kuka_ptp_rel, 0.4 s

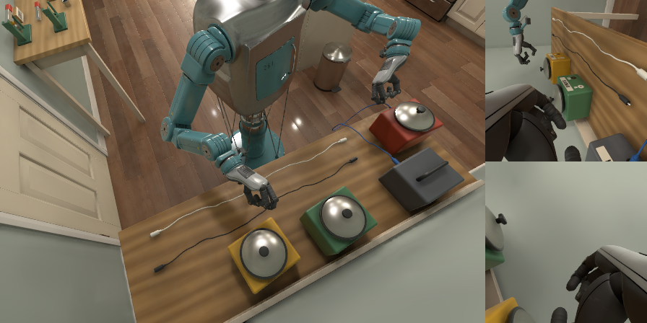R joints -6 38 24 131 26 -45 -3, 487 -426 214, 68 -28 -67, 73 24 64, 16, tips 18 25 107, 17 69 107, 6 43 74. L joints 51 47 -36 116 77 -59 -69, 523 147 215, 73 -15 -67, 19 98 0, 16, tips 17 -25 107, 17 -69 108, 6 -43 74. Torso joints 338. Base. Camera 583 -553 826, -36 27 -89, 68 73 -5

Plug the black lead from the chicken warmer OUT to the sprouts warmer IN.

R: PTP_REL {A1 0.35, A2 -0.08, A3 -0.36, A4 0.12, A5 -0.37, A6 -0.35, A7 0.10}
R: GRIP(16.2)
L: PTP_REL {A1 -0.15, A2 0.15, A3 0.14, A4 -0.25, A5 0.36, A6 0.15, A7 -0.43}
L: GRIP(16.3)
SET_base({forward -21.2, left -55.3, turn_left -2.96})
